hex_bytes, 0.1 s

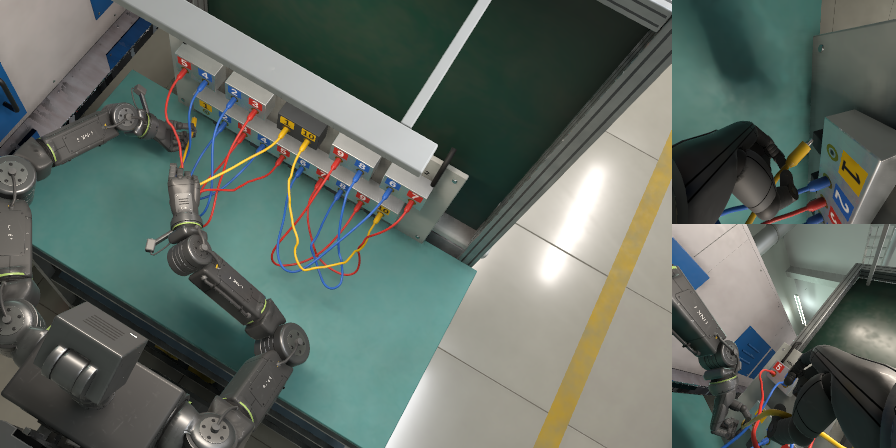R -165 1430 660, -15 68 72, -9 -73 67, 13, tips 12 21 92, 15 58 91, 5 37 62, -8 33 55, -18 33 50. L -140 1578 860, 99 4 11, 4 -100 -2, 0, tips 15 -31 89, 16 -44 91, 5 -38 53, -8 -36 47, -18 -35 43. Base. Camera 1710, 12 92 37, 99 -13 0

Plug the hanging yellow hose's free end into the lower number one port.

800800800800800800D318127FE7EF8008008008008008008008008008008008007F880281E800800800FED800800800800800800800800800800800800800800800800800800
